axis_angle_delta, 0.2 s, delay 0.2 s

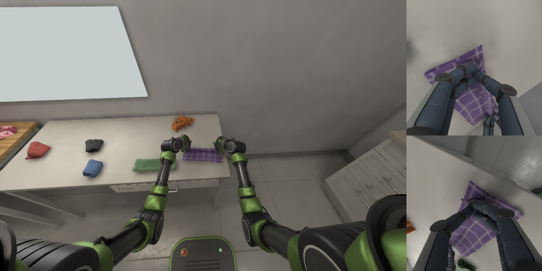R 649 -124 835, 29 16 -94, -83 -46 -33, 0, tips 0 -9 146, 12 5 146, -12 5 146. L 669 69 836, 28 -17 -94, 81 -49 33, 0, tips 0 7 146, 12 -5 148, -12 1 146. Base. Head -3 49. Camera 112 -4 1600, 66 -3 -75, -5 -100 0

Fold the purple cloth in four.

right position: -1.8 0.0 2.9; rotation: -0.47 0.88 0.00 2.4; thumb: 0.0 1.5 -0.7; index: 0.0 -1.0 -0.5; middle: 0.0 -0.9 -0.4
left position: -1.8 0.1 2.8; rotation: 0.54 0.84 0.06 2.4; thumb: 0.0 -1.4 -0.7; index: 0.0 1.2 -0.6; middle: 0.0 0.8 -0.4
base: 0.0 0.0 0.0
head: -0.1 0.1
